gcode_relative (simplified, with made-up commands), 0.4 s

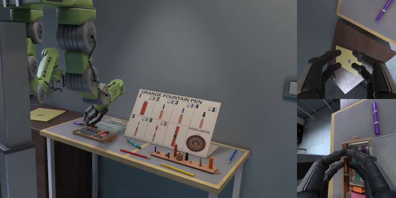R 385 177 77, -44 44 -78, 90 18 -41, 0, tips 18 -7 146, 18 6 146, -18 12 147, -18 -14 147. L 391 486 217, 41 38 -83, -69 -46 -56, 25, tips 18 21 147, 18 -20 147, -18 -21 147, -18 21 147. Base. Camera -532 -1155 598, 70 67 -23, 70 -72 4

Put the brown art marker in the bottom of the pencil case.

T1 G91 G1 X-0.7 Y0.7 Z-0.6 A0.2 B0.1 C0.0 S0.3
T2 G91 G1 X-0.3 Y-0.4 Z0.3 A0.0 B0.0 C0.0 S25.4
